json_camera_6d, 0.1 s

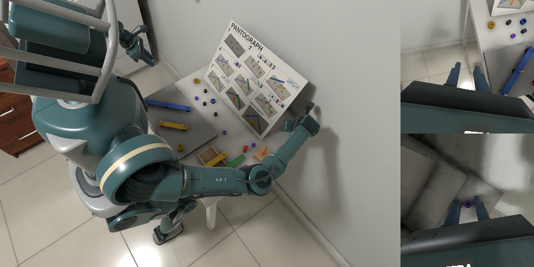R 388 -24 1051, 12 1 99, 98 14 -12, 32. L -224 -334 1143, 52 34 78, 18 85 -49, 31. Base. Camera 928, -4 -50 -87
{"right": {"position": [0.388, -0.024, 1.051], "rotation": [0.137, -0.991, -0.008, 0.983, 0.137, -0.122], "gripper": 0.032}, "left": {"position": [-0.224, -0.334, 1.143], "rotation": [0.832, -0.399, -0.385, 0.181, 0.852, -0.492], "gripper": 0.031}, "base": [0.000, 0.000, 0.000]}

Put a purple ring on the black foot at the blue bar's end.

{"right": {"position": [0.388, -0.024, 1.051], "rotation": [0.137, -0.991, -0.008, 0.983, 0.137, -0.122], "gripper": 0.014}, "left": {"position": [-0.224, -0.334, 1.143], "rotation": [0.832, -0.399, -0.385, 0.181, 0.852, -0.492], "gripper": 0.031}, "base": [0.000, 0.000, 0.000]}
